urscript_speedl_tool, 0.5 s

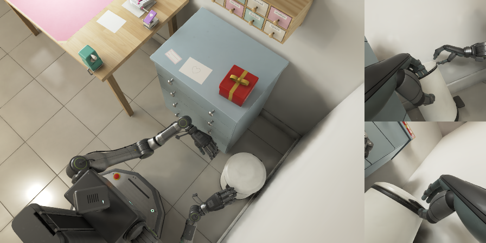R 191 1664 199, 88 27 40, 23 -96 14, 27, tips 18 33 148, 25 78 149, 4 78 149, -14 78 145, -33 80 130. L 64 1677 421, 37 74 -56, -60 65 46, 66, tips 18 -14 148, 25 -97 149, 4 -98 149, -15 -98 145, -33 -101 130. Camera 2035, -5 93 36, 100 5 0

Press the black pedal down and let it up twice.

speedl(in_tool([0.000, -0.013, 0.003, 0.00, 0.02, 0.00]), a=5) # right
rq_move(198) # right
set_thumb([0.000, 0.000, -0.001]) # right
set_index([0.000, 0.000, 0.000]) # right
set_middle([0.000, 0.000, 0.000]) # right
set_ring([0.000, 0.000, 0.000]) # right
set_little([0.000, 0.000, 0.000]) # right
speedl(in_tool([0.000, 0.000, 0.000, 0.00, 0.00, 0.00]), a=5) # left
rq_move(106) # left
set_thumb([0.000, 0.000, 0.000]) # left
set_index([0.000, 0.000, 0.000]) # left
set_middle([0.000, 0.000, 0.000]) # left
set_ring([0.000, 0.000, 0.000]) # left
set_little([0.000, 0.000, 0.000]) # left
